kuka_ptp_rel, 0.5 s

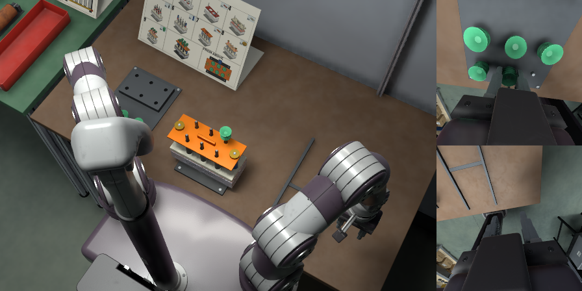R joints 23 7 40 115 -1 18 -22, 310 -294 245, -1 0 -100, 0 -100 0, 46. L joints 52 59 34 70 0 17 -51, 309 506 39, -1 -1 -100, 1 -100 1, 31. Torso joints 914. Base. Camera -228 -276 1573, 38 26 -89, 52 -85 -3

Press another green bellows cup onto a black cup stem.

R: PTP_REL {A1 -0.17, A2 -0.01, A3 -0.01, A4 0.00, A5 -0.11, A6 0.03, A7 0.28}
L: PTP_REL {A1 -8.13, A2 -17.39, A3 4.00, A4 15.10, A5 0.19, A6 -1.66, A7 7.94}
L: GRIP(0.3)
